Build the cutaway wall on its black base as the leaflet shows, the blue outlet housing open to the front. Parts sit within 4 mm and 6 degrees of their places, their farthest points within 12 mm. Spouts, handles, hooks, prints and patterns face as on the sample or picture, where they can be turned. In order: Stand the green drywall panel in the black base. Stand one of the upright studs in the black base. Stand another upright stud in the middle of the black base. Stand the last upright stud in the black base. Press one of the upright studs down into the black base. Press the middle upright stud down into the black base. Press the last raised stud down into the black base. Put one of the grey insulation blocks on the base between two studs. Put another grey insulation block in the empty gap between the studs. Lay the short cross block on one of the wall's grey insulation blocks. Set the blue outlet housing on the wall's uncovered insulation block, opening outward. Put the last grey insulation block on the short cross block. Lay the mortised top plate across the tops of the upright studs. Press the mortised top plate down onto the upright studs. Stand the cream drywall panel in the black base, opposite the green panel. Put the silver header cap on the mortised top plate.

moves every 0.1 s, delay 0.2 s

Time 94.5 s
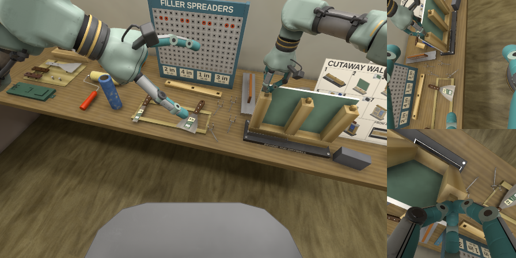C552 R566611382500600500403500526000t500495646i507505646m494505647e594545316 L490567332571567521520510402142t500582647i571459647m429459647e390565308 E500551

Rt500509496i490493494m512492493
Rt500510495i489493493m513491492
Rt500511494i487492492m514491491
Rt500512493i486492491m515490490
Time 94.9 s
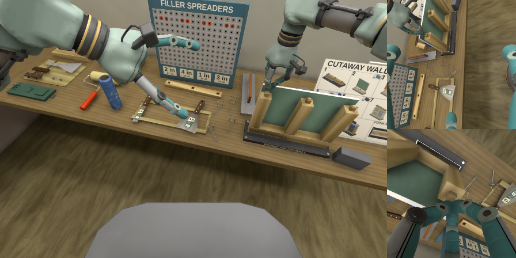C552 R567608382500600500403500526000t500495647i507504647m494505647e595543316 L490567332571567521520510403142t500582647i571459647m429459647e390565309 E500552

Rt500506497i494496496m507494495
Rt500504498i496497498m505496497
R501499497
Rt500504498i496497498m505496497
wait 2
